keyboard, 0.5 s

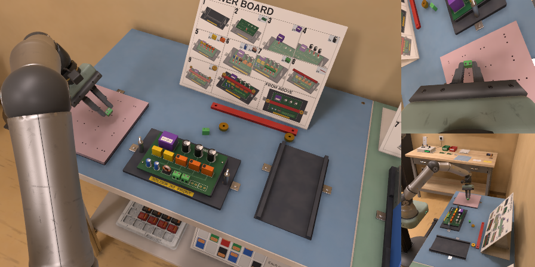R -224 713 689, 57 82 -6, -55 33 -76, 19. Base. Camera 760, 4 76 65, 100 -6 0

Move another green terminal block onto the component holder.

> d12 f15 s42 k24 q9 l9 x19
